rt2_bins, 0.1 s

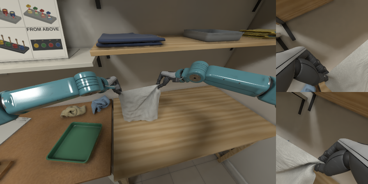R 572 -235 313, 19 34 -92, 96 13 25, 0, tips 18 42 125, 22 51 126, 7 46 124. L 570 -2 313, 19 -35 -92, -96 12 -25, 0, tips 12 -41 124, 21 -46 124, 4 -47 125. Base. Head -12 38. Camera 147 -18 630, 77 -16 -62, -21 -98 0

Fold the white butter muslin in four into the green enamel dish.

0 133 128 126 128 128 128 254 128 128 128 128 128 128 128 128 128 133 128 126 128 128 128 255 128 128 128 128 128 128 128 128 128 128 128 128 128 128
